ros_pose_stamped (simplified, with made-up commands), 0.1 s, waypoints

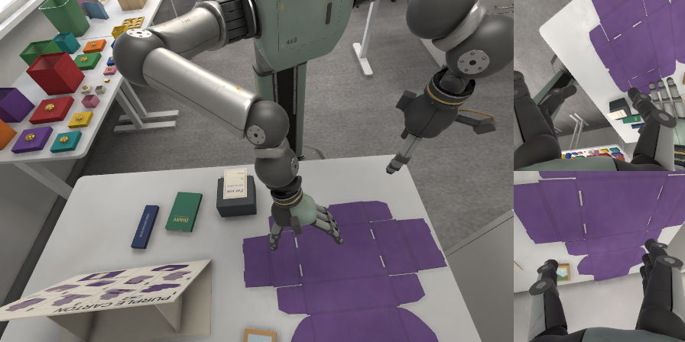R 658 -259 983, 28 13 -95, 21 96 20, 126, tips 0 -75 145, 23 74 147, 0 74 147, -23 74 147. L 600 -14 1122, -13 -4 -99, 62 -78 -5, 79, tips 0 54 145, 23 -103 129, 0 -42 144, -23 -103 129. Base. Camera 844 -374 1566, -57 11 -81, 33 94 -11
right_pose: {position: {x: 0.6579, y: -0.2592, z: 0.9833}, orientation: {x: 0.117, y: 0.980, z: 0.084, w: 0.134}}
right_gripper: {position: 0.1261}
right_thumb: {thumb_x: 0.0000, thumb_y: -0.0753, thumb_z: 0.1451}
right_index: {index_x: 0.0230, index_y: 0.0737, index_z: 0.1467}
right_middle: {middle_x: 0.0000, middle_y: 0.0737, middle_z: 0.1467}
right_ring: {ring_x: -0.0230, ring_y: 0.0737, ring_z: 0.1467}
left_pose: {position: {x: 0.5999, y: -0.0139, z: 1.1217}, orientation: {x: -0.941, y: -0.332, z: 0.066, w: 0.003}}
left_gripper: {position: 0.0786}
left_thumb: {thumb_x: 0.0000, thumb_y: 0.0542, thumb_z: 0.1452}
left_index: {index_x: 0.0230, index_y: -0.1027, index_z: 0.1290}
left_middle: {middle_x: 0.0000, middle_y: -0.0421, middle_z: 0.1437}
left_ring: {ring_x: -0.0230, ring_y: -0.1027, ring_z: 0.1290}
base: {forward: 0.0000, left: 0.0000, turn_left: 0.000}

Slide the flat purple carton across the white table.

right_pose: {position: {x: 0.6743, y: -0.2672, z: 0.9674}, orientation: {x: 0.117, y: 0.980, z: 0.084, w: 0.137}}
right_index: {index_x: 0.0230, index_y: 0.0736, index_z: 0.1468}
right_middle: {middle_x: 0.0000, middle_y: 0.0736, middle_z: 0.1468}
right_ring: {ring_x: -0.0230, ring_y: 0.0736, ring_z: 0.1468}
left_pose: {position: {x: 0.6176, y: -0.0110, z: 1.0989}, orientation: {x: -0.895, y: -0.437, z: 0.087, w: -0.002}}
left_gripper: {position: 0.0591}
left_thumb: {thumb_x: 0.0000, thumb_y: 0.0423, thumb_z: 0.1414}
left_index: {index_x: 0.0230, index_y: -0.1025, index_z: 0.1293}
left_middle: {middle_x: 0.0000, middle_y: -0.0341, middle_z: 0.1330}
left_ring: {ring_x: -0.0230, ring_y: -0.1025, ring_z: 0.1293}
